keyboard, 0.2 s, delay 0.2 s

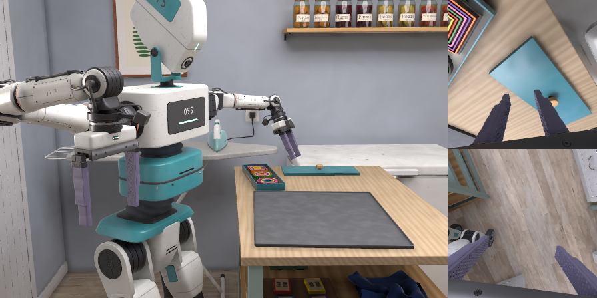R -234 322 931, 0 100 0, -50 0 -87, 128. L 317 475 2100, 38 89 -25, 55 0 84, 46. Base. Camera 1418, 0 21 98, 100 1 0

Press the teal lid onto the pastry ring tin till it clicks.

L> d40 f7 w4 q12
